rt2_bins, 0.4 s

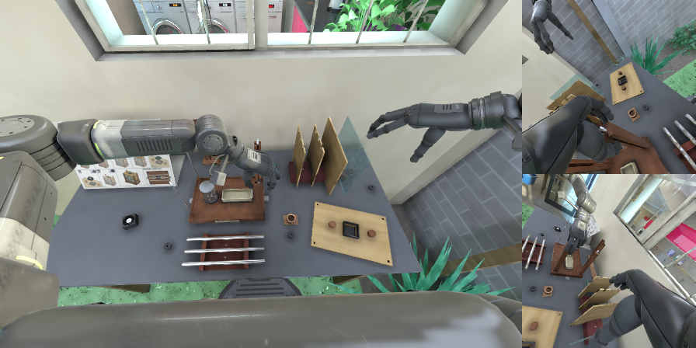R 385 -346 374, 12 17 -98, 56 80 21, 96, tips 15 -12 123, 21 106 124, 4 106 125, -13 107 122, -28 104 102. L 368 -12 234, 1 -1 -100, -1 100 -1, 40, tips 14 -20 125, 23 -74 125, 6 -74 125, -10 -40 66, -21 -40 58. Base. Head -2 54. Camera 66 -5 712, 59 -2 -81, -3 -100 0

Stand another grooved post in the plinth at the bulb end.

0 128 128 128 128 128 128 0 128 128 128 128 128 128 128 128 128 128 128 128 128 128 128 128 128 141 128 128 129 149 128 128 128 128 128 128 128 128 128 128 128 128 128 129 128 128 128 128 128 128
